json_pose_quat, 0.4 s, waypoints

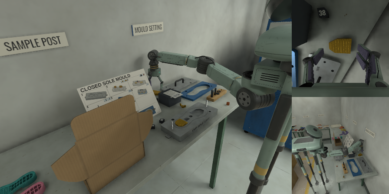R 881 34 66, -1 0 -100, 93 36 0, 94. Base. Camera 29 760 531, 72 -53 -44, -62 -78 -9
{"arm": {"position": [0.881, 0.034, 0.066], "rotation": [0.003, -0.567, -0.824, 0.001], "gripper": 0.094}, "base": [0.000, 0.000, 0.000]}

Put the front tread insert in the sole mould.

{"arm": {"position": [0.880, 0.034, 0.025], "rotation": [0.002, -0.567, -0.824, 0.000]}}
